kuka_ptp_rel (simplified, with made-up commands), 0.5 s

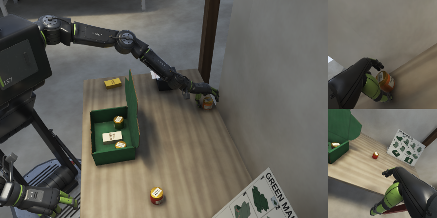R joints 96 59 -116 95 111 -29 -13, 524 -233 150, -4 19 -98, 80 60 8, 96, tips 15 -12 123, 24 105 125, 7 107 125, -10 40 66, -22 39 60. L joints 71 47 -117 39 27 -27 108, 622 618 34, 26 25 -93, -65 -67 -37, 78, tips 15 0 124, 24 -93 126, 7 -93 125, -10 -41 66, -21 -39 60. Torso joints 447. Base. Camera 1070 -438 989, -42 62 -67, 82 57 1

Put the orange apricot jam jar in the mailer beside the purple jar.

L: GRIP(45.7)
L: SET_thumb({thumb_x 0.0, thumb_y -17.7, thumb_z 0.1})
L: SET_index({index_x 0.0, index_y 17.5, index_z 0.1})
L: SET_middle({middle_x 0.1, middle_y 17.8, middle_z 0.2})
